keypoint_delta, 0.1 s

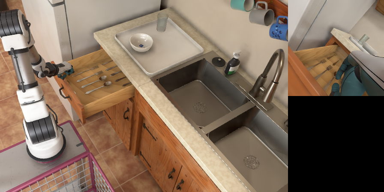R -342 1261 1190, 20 97 16, 58 -25 78, 4, tips 18 33 105, 18 59 107, 6 43 73, -10 40 65. Camera 2121, 6 76 64, 100 -7 0

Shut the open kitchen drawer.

R441503494503499507506495515t499500501i499502500m500500502r500500501
